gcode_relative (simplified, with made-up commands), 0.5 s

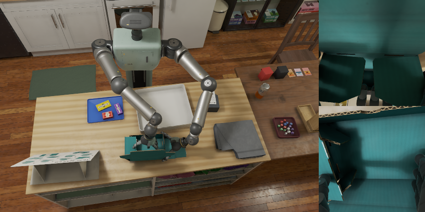R 642 41 76, 9 -13 -99, -1 99 -13, 126, tips 0 -77 144, 23 74 147, 0 74 147, -23 74 147. L 635 155 31, -3 -76 -65, 100 -6 2, 126, tips 0 87 137, 23 -83 140, 0 -88 138, -23 -100 130. Base. Camera 1189 32 1584, -49 7 -87, 6 100 4

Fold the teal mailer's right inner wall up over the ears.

T1 G91 G1 X0.0 Y0.0 Z0.0 A0.0 B0.0 C0.0 S116.6
T1 M100 (thumb) 0.0 1.0 0.7
T2 G91 G1 X-0.3 Y3.0 Z2.9
T2 M100 (thumb) 0.0 0.9 -0.4
T2 M100 (index) 0.0 1.1 0.3
T2 M100 (middle) 0.0 2.9 1.2
T2 M100 (ring) 0.0 1.4 0.5
